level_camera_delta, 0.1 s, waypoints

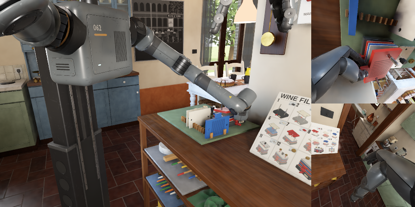R 173 -22 401, 0 100 0, 90 0 -43, 96, tips 17 -13 122, 29 106 123, 6 107 125, -18 107 121. L 453 395 1073, 30 14 95, 3 -99 13, 6, tips 17 -38 123, 25 -60 125, 6 -59 124, -13 -54 121. Base. Camera 499, -1 30 95, 100 3 0

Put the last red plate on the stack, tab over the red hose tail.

R500500500 L500497499501500500494t501492497i499506498m500504498r500500500 B500500499
